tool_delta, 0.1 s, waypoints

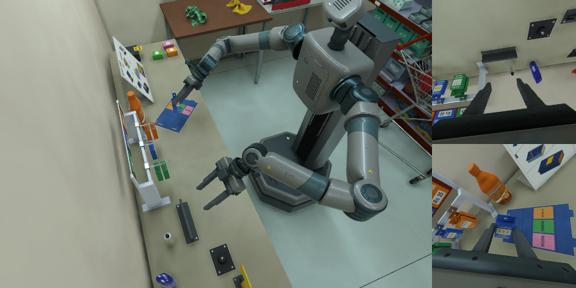R -208 955 954, -65 69 -33, 29 62 73, 49. L -48 866 377, -66 71 -25, 35 0 -94, 72. Base. Camera 1093, 0 81 58, 100 0 0

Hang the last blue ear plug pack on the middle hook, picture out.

R444430517500507447496 L500500500500500500500 B500501500
